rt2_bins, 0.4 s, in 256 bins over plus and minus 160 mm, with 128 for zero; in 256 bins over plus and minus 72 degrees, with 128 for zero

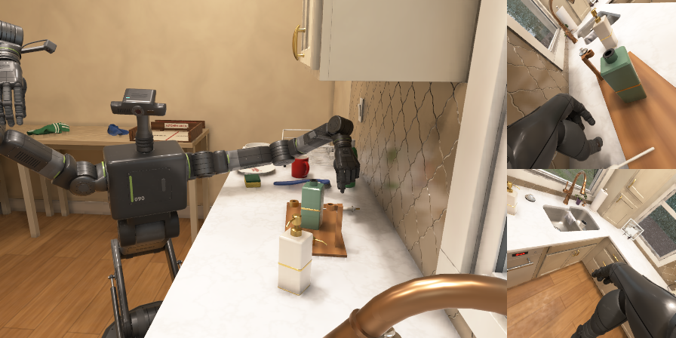R 372 -338 399, 0 0 -100, 100 0 0, 96, tips 15 -12 123, 21 106 124, 4 106 125, -13 107 122, -28 104 102. L 478 588 113, 4 1 -100, -92 40 -3, 12, tips 15 -27 125, 15 -66 126, 6 -43 74, -10 -40 66, -21 -39 59. Base. Camera 1460 -192 546, -87 40 -29, 41 91 0

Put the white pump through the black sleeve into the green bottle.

0 128 128 128 128 128 128 0 128 128 128 128 128 128 128 128 128 128 128 128 128 128 128 121 160 105 127 128 127 220 128 128 128 128 128 128 128 128 128 128 128 128 127 128 129 128 128 128
